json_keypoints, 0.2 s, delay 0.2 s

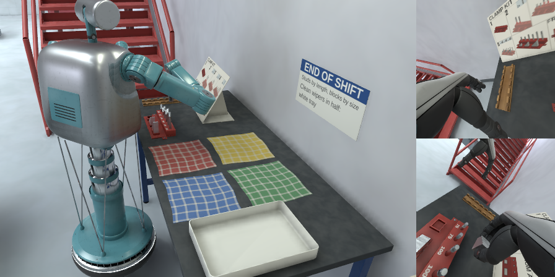R 412 -156 152, 0 0 -100, 83 56 0, 25, tips 15 25 124, 21 65 125, 4 66 125. L 473 98 189, 0 0 -100, -100 0 0, 96, tips 15 12 123, 21 -106 124, 4 -106 125. Base. Camera -1008 -1069 834, 79 38 -49, 44 -90 2
{"right": {"points": [411.4, -156.0, 272.1, 393.1, -169.1, 152.1, 430.3, -143.6, 152.1], "thumb": [15.4, 25.3, 124.3], "index": [21.0, 65.0, 125.3], "middle": [3.9, 65.7, 125.0]}, "left": {"points": [473.5, 98.4, 309.3, 415.4, 98.4, 189.3, 531.4, 98.5, 189.2], "thumb": [15.2, 12.0, 123.1], "index": [21.2, -105.7, 124.2], "middle": [4.1, -106.2, 125.3]}, "base": [0.0, 0.0, 0.000]}

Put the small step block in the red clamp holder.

{"right": {"points": [387.6, -88.1, 267.2, 376.6, -98.7, 147.3, 399.4, -78.9, 147.2], "thumb": [16.7, 41.3, 120.3], "index": [20.9, 54.3, 122.2], "middle": [4.2, 61.4, 123.8]}, "left": {"points": [473.3, 98.5, 309.2, 415.3, 98.4, 189.3, 531.3, 98.5, 189.2]}, "base": [0.0, 0.1, 0.000]}
